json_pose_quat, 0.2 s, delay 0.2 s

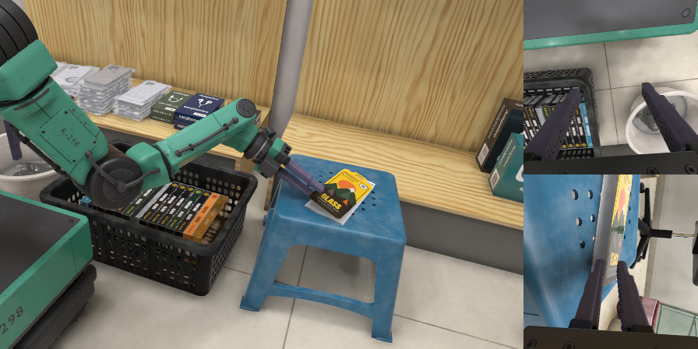R 440 -601 290, 4 -88 -47, -9 -47 88, 16. L 277 62 296, 0 0 -100, 0 100 0, 80. Camera -315 -632 796, 82 17 -55, 28 -95 12
{"right": {"position": [0.440, -0.601, 0.290], "rotation": [0.512, 0.857, -0.027, 0.040], "gripper": 0.016}, "left": {"position": [0.277, 0.062, 0.296], "rotation": [0.001, 0.000, -1.000, -0.001], "gripper": 0.080}}

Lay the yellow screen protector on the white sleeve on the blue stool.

{"right": {"position": [0.444, -0.587, 0.290], "rotation": [0.508, 0.860, -0.027, 0.039]}, "left": {"rotation": [0.000, 0.000, -1.000, 0.000]}}
